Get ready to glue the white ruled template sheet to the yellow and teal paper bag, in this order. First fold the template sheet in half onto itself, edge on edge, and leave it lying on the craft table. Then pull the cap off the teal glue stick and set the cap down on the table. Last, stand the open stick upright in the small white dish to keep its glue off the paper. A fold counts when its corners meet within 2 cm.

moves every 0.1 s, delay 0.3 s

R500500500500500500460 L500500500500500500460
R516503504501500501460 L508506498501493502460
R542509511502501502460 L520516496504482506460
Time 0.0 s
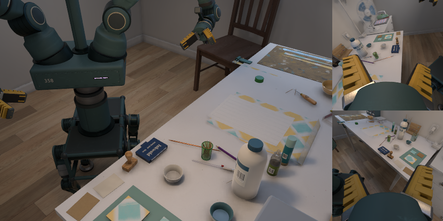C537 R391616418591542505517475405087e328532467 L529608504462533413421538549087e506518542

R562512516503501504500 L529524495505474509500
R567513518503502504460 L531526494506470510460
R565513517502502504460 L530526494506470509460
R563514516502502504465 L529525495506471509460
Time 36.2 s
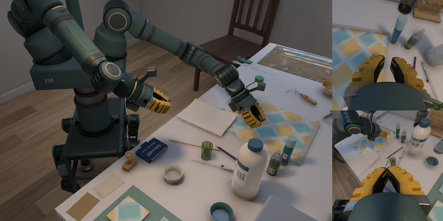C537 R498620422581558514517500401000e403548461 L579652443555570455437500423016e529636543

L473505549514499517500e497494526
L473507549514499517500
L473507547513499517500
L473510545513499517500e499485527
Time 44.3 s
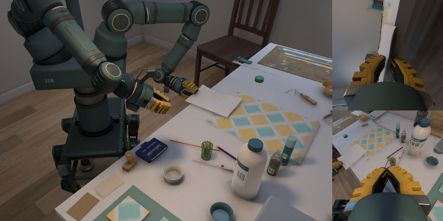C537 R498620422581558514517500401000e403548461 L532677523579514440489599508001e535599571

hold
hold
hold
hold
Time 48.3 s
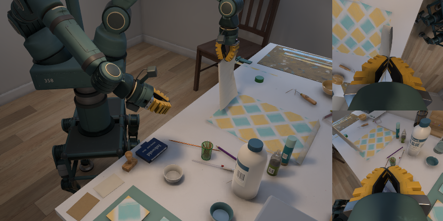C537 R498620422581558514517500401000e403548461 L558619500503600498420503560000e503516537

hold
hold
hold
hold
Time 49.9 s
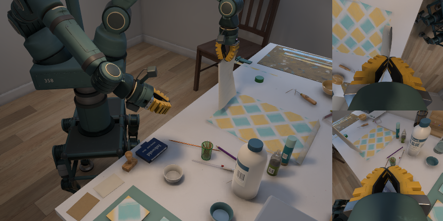C537 R498620422581558514517500401000e403548461 L558619500503600498420503560000e503516537

hold
hold
hold
hold
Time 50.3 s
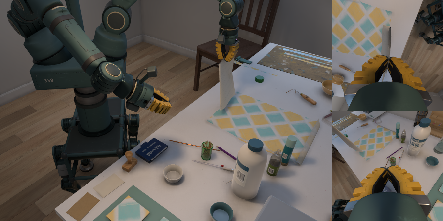C537 R498620422581558514517500401000e403548461 L558619500503600498420503560000e503516537

hold
hold
hold
hold
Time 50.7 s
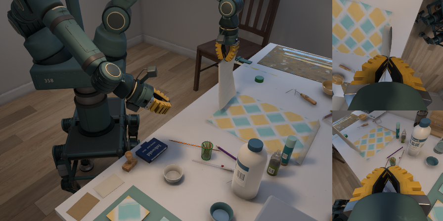C537 R498620422581558514517500401000e403548461 L558619500503600498420503560000e503516537

L492500493500487502500
L485500487500473505500
L481500483499467506500
L481501484499466506500
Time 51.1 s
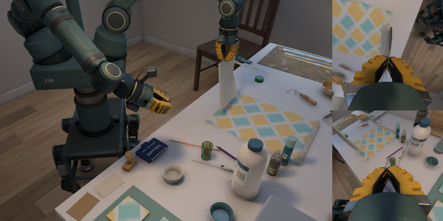C537 R498620422581558514517500401000e403548461 L558619500503600498419503559000e503516537

L482501485499466506500
L482500484499467506500
L482500483499466506500
L482500484500466506500
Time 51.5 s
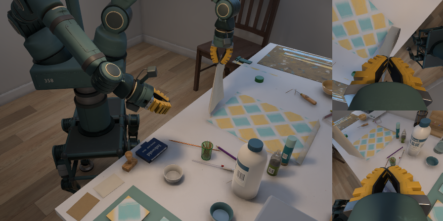C537 R498620422581558514517500401000e403548461 L551619494495600497401496516000e502515535

L482500484500467506500
L482500484499467506500
L482500484499467506500
L482501485498468507500
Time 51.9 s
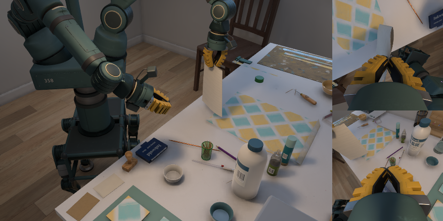C537 R498620422581558514517500401000e403548461 L543619487490599492406488468000e501515533

L486504488493475510500
L490507491488483514500
L495510494484492516500
L498511497482498515500
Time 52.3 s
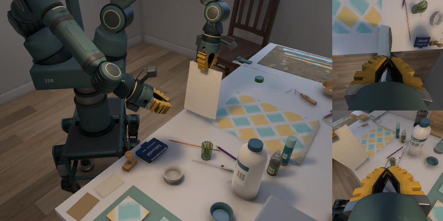C537 R498620422581558514517500401000e403548461 L535620480486598484431478430000e499514532

L502516502483500513500e526520512
L506521508486500510500e528523514
L512522515490500507500
L516521519493500506500
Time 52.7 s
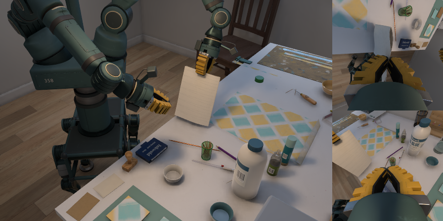C537 R498620422581558514517500401000e403548461 L533624478468586461447450432000e505517533

L518521523494499505500
L519522526493499505500
L520524527491500507500
L520526526489500508500
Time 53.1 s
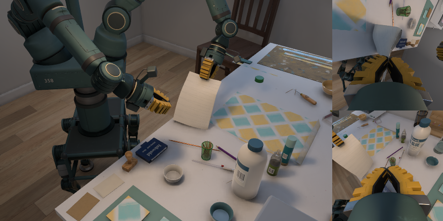C537 R498620422581558514517500401000e403548461 L539633485460576450453435440000e516527539

L519529524488500509500e526546525
L518531523487500510500
L516533521486500511500
L514534518486500511500
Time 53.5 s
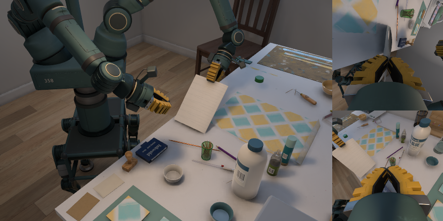C537 R498620422581558514517500401000e403548461 L547643495453564440460424449000e526540546

L512534516486500511500
L511532514486500511500
L509529511486499511500
L506526508487499510500
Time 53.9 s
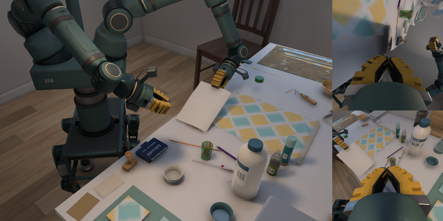C537 R498620422581558514517500401000e403548461 L553657504444543429473410466000e535563555

L503516505492500506500
hold
L500500500
hold
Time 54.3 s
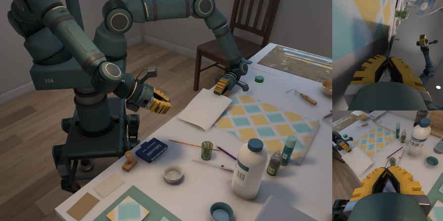C537 R498620422581558514517500401000e403548461 L557668508440520423488402484000e539588559

hold
hold
L500499499
hold
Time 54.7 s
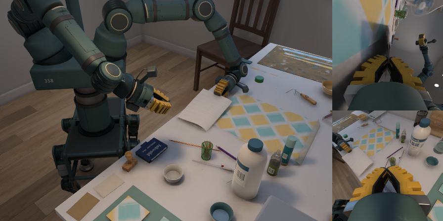C537 R498620422581558514517500401000e403548461 L557669509439519423488402485000e539591559

hold
hold
hold
hold
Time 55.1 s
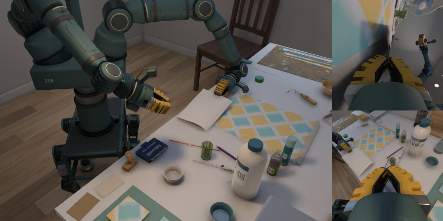C537 R498620422581558514517500401000e403548461 L557669508439519423488402485000e539591559

hold
hold
hold
hold
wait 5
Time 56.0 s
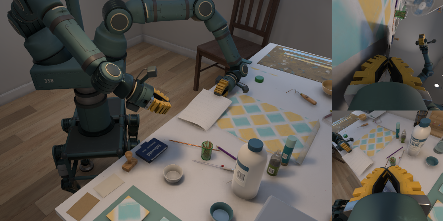C537 R498620422581558514517500401000e403548461 L557669508439519423488402485000e539591559

hold
hold
hold
hold
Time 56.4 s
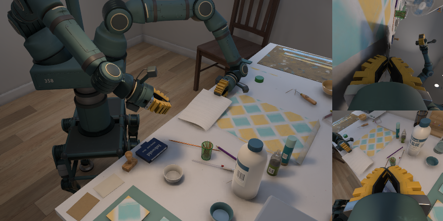C537 R498620422581558514517500401000e403548461 L557669508439519423488402485000e539591559

hold
hold
hold
hold
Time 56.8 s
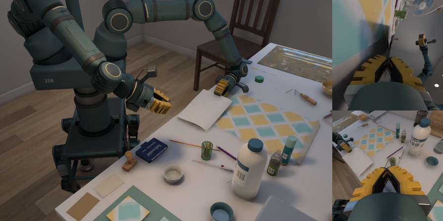C537 R498620422581558514517500401000e403548461 L557669508439519423488402485000e539591559

hold
hold
hold
hold
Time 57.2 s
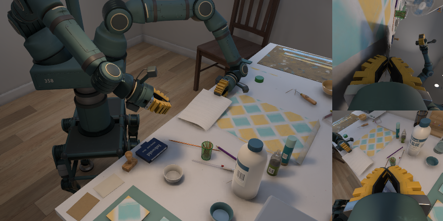C537 R498620422581558514517500401000e403548461 L557669508439519423488402485000e539591559

hold
hold
hold
L500499500500500500514
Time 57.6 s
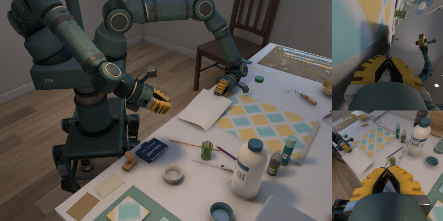C537 R498620422581558514517500401000e403548461 L557669508439519423488402485000e539591559

hold
L501499501
L501499502
L503498504
L506496507
